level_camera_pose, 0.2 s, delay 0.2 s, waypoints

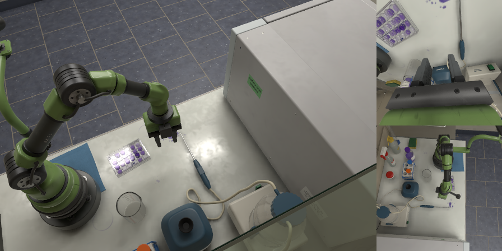R -87 698 377, 4 99 -16, 95 2 31, 38. Camera 844, -2 86 51, 100 3 0
R478674344504599484595502531038

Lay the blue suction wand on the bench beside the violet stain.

R499688332531584456590490544038
